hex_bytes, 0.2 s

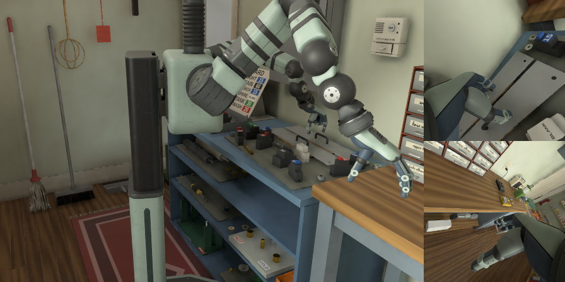R 330 319 657, 0 100 0, 88 0 -48, 81, tips 13 -10 103, 18 89 104, 3 90 105, -11 90 102. L 425 449 1404, 1 100 1, -92 1 -39, 38, tips 12 -4 104, 13 -74 105, 5 -36 62, -9 -34 55. Base. Camera 566, 0 33 94, 100 -1 0

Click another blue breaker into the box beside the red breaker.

800800800800800800000800800800800800800800800800800800800AA07237FF80080080084C800800800800800800800800800800800800800800800
